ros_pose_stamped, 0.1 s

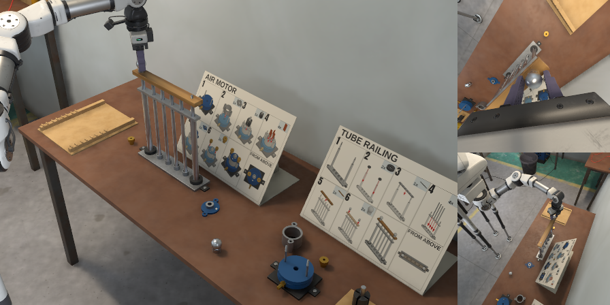R 821 152 347, 0 0 -100, 54 84 0, 38. Base. Camera -102 -1143 1117, 58 57 -58, 70 -72 0
pose: {position: {x: 0.8210, y: 0.1519, z: 0.3469}, orientation: {x: 0.280, y: 0.960, z: -0.002, w: 0.001}}
gripper: {position: 0.0380}
base: {forward: 0.0000, left: 0.0000, turn_left: 0.000}

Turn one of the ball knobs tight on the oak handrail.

pose: {position: {x: 0.8210, y: 0.1517, z: 0.3470}, orientation: {x: 0.280, y: 0.960, z: -0.002, w: 0.001}}
gripper: {position: 0.0222}
